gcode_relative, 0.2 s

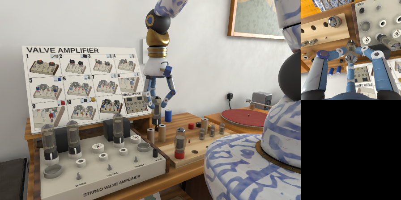R 428 139 985, 0 0 -100, 68 73 0, 24, tips 0 -20 146, 18 11 146, -16 10 145. Base. Camera -84 456 1151, 84 -48 -25, -49 -87 1

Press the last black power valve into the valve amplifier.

G91 G1 X9.7 Y34.8 Z1.4 A0.0 B-0.3 C13.1 S9.1
